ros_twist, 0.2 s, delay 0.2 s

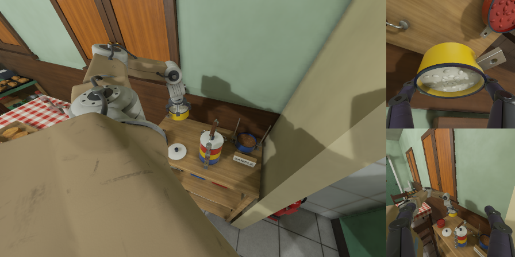R 277 20 1482, 5 99 -10, 99 -6 -12, 126, tips 0 -74 146, 0 74 147. L 297 661 981, 20 46 -87, -92 40 0, 112, tips 0 65 147, 0 -64 148. Base. Head 60 47. Camera 55 72 1488, 34 59 -73, 87 -50 0

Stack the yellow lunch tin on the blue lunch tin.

right_twist: {linear: {x: 0.000, y: 0.000, z: 0.000}, angular: {x: 0.00, y: 0.00, z: 0.00}}
right_gripper: {position: 0.126}
right_thumb: {thumb_x: 0.000, thumb_y: 0.000, thumb_z: 0.000}
right_index: {index_x: 0.000, index_y: 0.000, index_z: 0.000}
left_twist: {linear: {x: 0.112, y: -0.149, z: 0.153}, angular: {x: 0.01, y: -0.02, z: -0.54}}
left_gripper: {position: 0.098}
left_thumb: {thumb_x: 0.000, thumb_y: 0.000, thumb_z: 0.000}
left_index: {index_x: 0.000, index_y: 0.000, index_z: 0.000}
cmd_vel: {linear: {x: 0.000, y: 0.000}, angular: {z: 0.00}}
head: {pan: 0.00, tilt: 0.00}
